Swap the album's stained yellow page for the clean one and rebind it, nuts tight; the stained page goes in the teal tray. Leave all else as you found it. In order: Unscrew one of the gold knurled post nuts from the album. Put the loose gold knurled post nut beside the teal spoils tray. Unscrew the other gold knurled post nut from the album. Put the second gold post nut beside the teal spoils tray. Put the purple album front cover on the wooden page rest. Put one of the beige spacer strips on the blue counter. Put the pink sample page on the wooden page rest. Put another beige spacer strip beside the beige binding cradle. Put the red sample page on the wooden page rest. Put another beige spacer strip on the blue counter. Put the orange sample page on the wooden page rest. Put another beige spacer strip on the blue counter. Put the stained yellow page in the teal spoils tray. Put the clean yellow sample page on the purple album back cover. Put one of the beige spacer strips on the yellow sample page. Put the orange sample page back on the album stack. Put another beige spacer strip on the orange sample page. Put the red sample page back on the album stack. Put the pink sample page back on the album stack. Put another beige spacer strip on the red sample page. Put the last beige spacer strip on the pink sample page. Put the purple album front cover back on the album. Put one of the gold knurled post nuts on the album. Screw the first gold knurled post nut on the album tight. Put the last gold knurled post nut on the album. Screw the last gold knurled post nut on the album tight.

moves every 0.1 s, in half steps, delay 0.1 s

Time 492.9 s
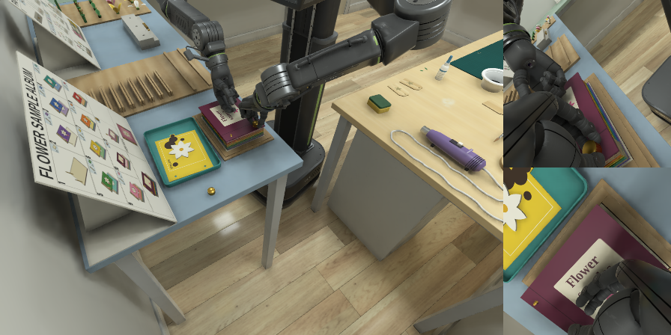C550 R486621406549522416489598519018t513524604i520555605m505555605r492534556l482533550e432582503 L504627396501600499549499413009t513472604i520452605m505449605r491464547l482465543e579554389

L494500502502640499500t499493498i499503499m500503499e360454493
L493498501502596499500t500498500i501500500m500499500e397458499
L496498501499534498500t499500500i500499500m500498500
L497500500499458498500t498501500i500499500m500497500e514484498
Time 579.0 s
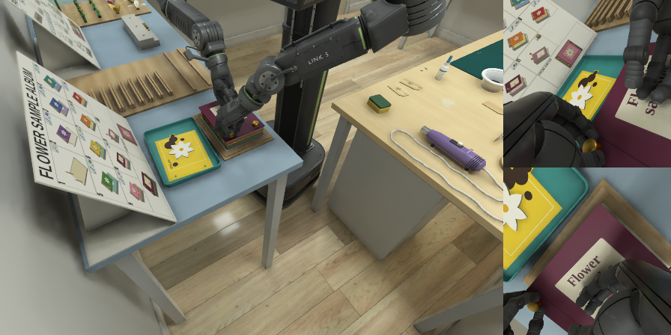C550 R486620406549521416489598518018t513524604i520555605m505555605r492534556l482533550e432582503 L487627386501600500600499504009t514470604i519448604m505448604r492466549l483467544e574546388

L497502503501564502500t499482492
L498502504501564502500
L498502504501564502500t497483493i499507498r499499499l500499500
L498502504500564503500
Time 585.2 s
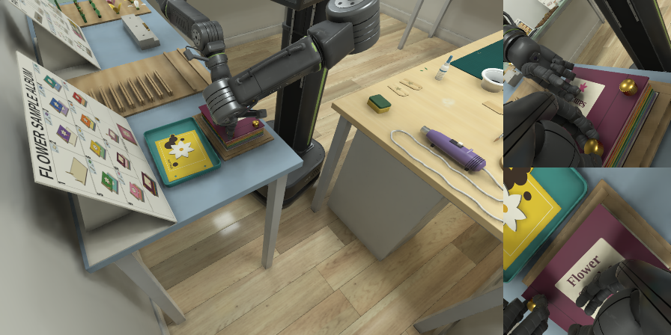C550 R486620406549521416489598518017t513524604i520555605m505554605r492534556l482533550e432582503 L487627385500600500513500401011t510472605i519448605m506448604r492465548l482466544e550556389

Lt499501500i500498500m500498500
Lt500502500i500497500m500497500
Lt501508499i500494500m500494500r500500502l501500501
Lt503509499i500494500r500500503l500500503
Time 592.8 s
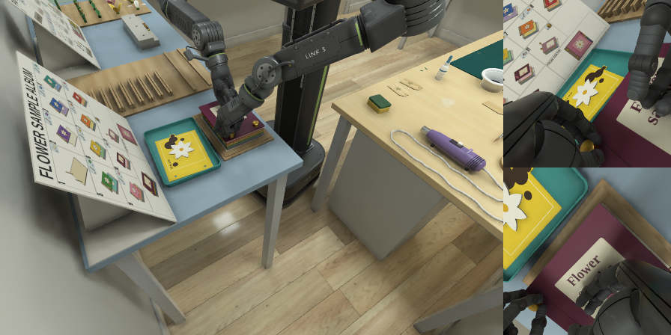C550 R486620406549521416489598518018t513524604i520555605m505555605r492534556l482533550e432582503 L487628386501600501598499518006t515469603i520454604m505446604r492467552l482467546e574546388

Rm500508501 L497502497498562501500e497522500
L499502498498564501500t498484493i498506498r500500498l500500498
L499502498500564503500
L499500498500566503500t496484494r500499498l500500498
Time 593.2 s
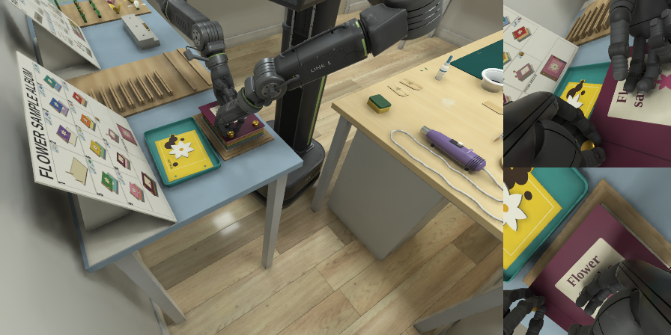C550 R486620406549521416489598518018t513524604i520555605m505554605r492534556l482533550e432582503 L487628386501600500599499484006t516468603i520453604m505447604r492467549l482466544e574548388

L499502498501564502500
L497502500501564502500
L497502500501564502500t495484493r499499499l500499500
L496502498501564502500
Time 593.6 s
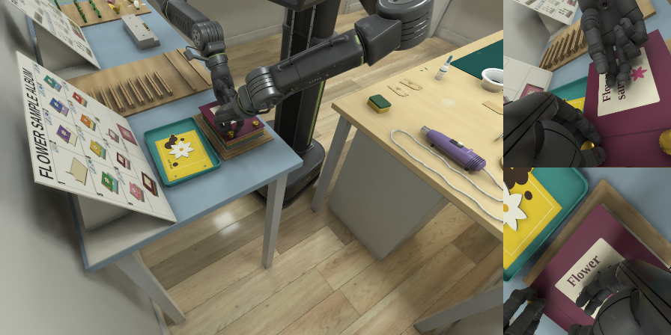C550 R486620406549521416489598518018t513524604i520555605m505554605r492534556l482533550e432583503 L488627386501600500587499451005t517468604i520453604m505447604r492466548l482466543e572553388

L496502498500564503500e452514499
L496500498500564503500t493486493r500499499
L496500498498564501500
L496500498500564500500t491486494e438506501
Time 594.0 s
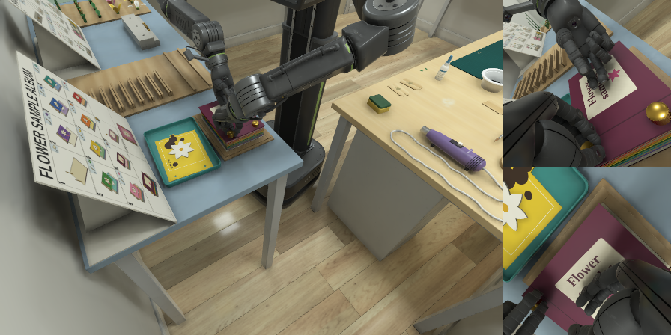C550 R486620406549521416489598518018t513524604i520555605m505554605r492534556l482533550e432582503 L488628386500600501562500421003t518467603i519455604m505447604r491465547l482465543e564557388

L493500498500564500500
L493500498500564500500t498485494i499506498r500499500
L493500498498564501500e434502506
L494500500498562501500e431494506
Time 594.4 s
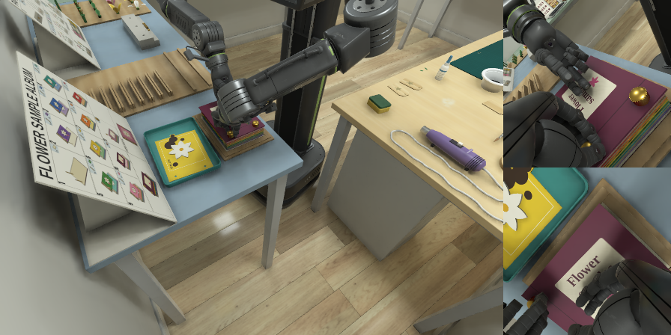C550 R486620406549521416489598518018t513524604i520555605m505554605r492534556l482533550e432582503 L488628386500600501535501407000t520465602i520456604m505448604r492464547l482465543e558557388

Rm500509501 L494500500498546501500t495495497i499502499m500503499r500501501l500500501
L496500498t492509502i500493501m500497501r500502503l501502502
L496500498500512500500t491519504i501487502m500493502r500501505l501502505
Lt491521505i501486502m500493502r500501504l500501506
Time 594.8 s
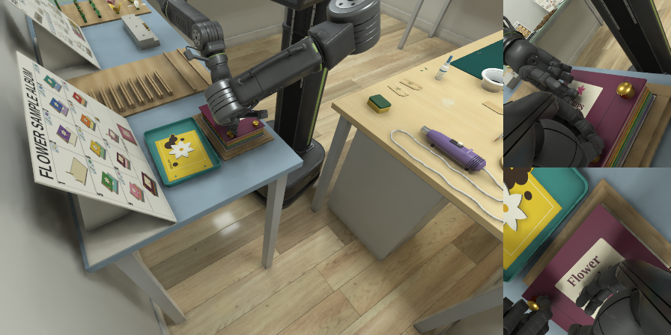C550 R486620406549521416489598518018t513524604i520555605m505555605r492534556l482533550e432582503 L488628386500600501513501401000t521461600i519453604m505447604r492465549l482467545e550556389

Lt489523504i501487501m500494501l500500504
Lt488522503i500490501m500496501r500500502l500500502
Lt495508500m500497501r500500502
Lt501498500i500495501
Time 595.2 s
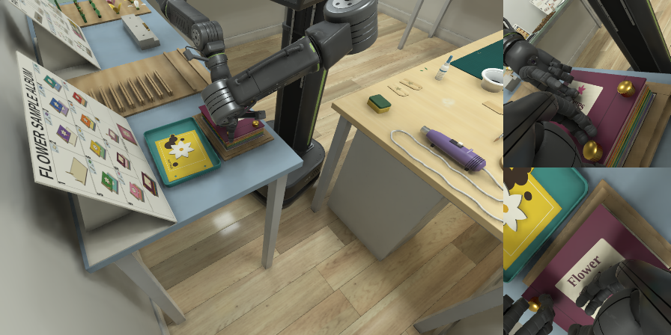C550 R486620406549521416489598518018t513524604i520555605m505555605r492534556l482533550e432582503 L487627385500600501511501401031t510485605i520441605m505442605r492466553l482467550e549556389

Rm501508501 Lt503494500r500500502
L498502501498482501500
L497500500497446500500i500498500e540488492
L497500500497410500500
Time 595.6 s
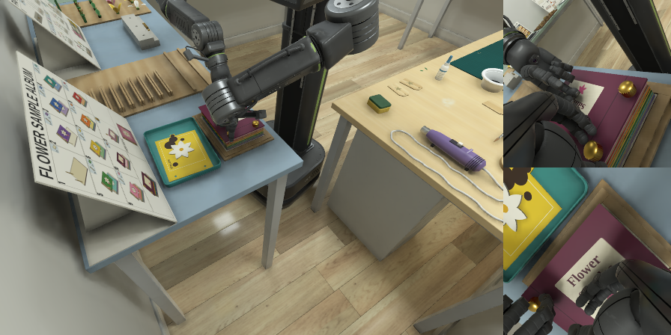C550 R486620406549521416489598518018t513524604i520555605m505555605r492534556l482533550e432582503 L487627385500600501516501401028t512480605i520439605m505441605r492466555l482467550e549556389

L498500501500388500500
L501500502501378502500i500501501m500500501
L501500502501374502500e591470499
L500502500500380503500t500494500i500504500m500505500
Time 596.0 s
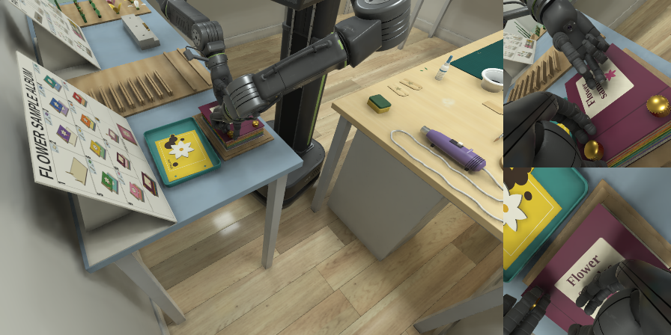C550 R486620406549521416489598518018t513524604i520555605m506555605r492534556l482533550e432582503 L487627385501600500568499427028t513480605i520439606m505440606r492466555l482467550e562554387

L500502503500392503500i500507500m500506500
Re500506503 L500502503500404503500t500495500i500507500m500506500e516438500
Rm500508501 L498500504503422503500t500495500i500506500m500506500
L500500503503450503500t500495500i499507500m500506500e493458501
